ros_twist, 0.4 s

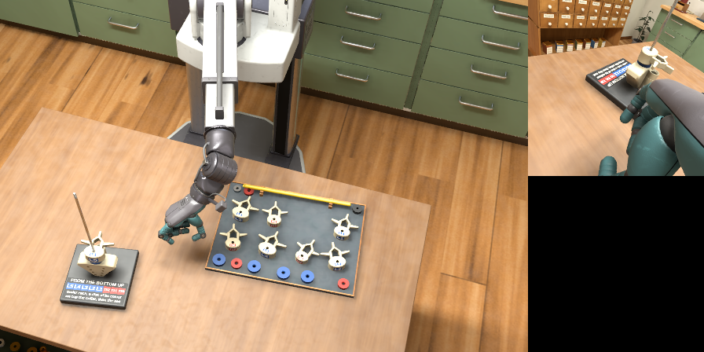R 745 136 92, 30 15 -94, 50 -87 2, 24, tips 16 18 106, 16 78 106, 6 36 86, -9 31 78, -18 32 70. Base. Camera 1570 564 1615, -58 -15 -80, -29 96 3

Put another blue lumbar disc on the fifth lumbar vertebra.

twist: {linear: {x: -0.048, y: 0.165, z: -0.088}, angular: {x: 0.00, y: 0.04, z: 0.20}}
gripper: {position: 0.024}
thumb: {thumb_x: 0.000, thumb_y: -0.005, thumb_z: 0.002}
index: {index_x: 0.000, index_y: 0.006, index_z: 0.001}
middle: {middle_x: 0.000, middle_y: 0.003, middle_z: 0.007}
ring: {ring_x: 0.000, ring_y: 0.000, ring_z: 0.005}
little: {little_x: -0.003, little_y: 0.000, little_z: 0.005}
cmd_vel: {linear: {x: 0.000, y: 0.000}, angular: {z: 0.000}}
